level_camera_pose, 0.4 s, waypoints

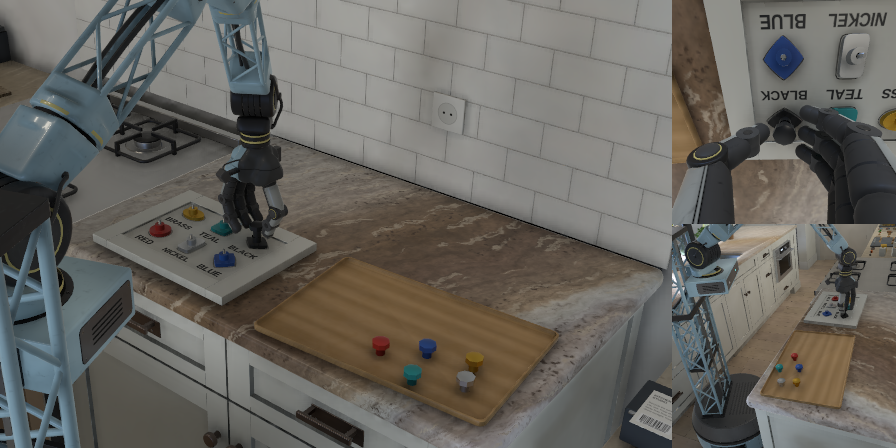R -141 930 1737, 0 100 -1, -73 1 68, 38, tips 0 -32 176, 30 29 178, 0 29 178, -30 29 178. Camera 1913, 1 47 88, 100 -2 0
R465732684500600499427501568038t500500500i500500500m500500500r500500500

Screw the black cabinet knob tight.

R465732686500600500400500491038t500499500
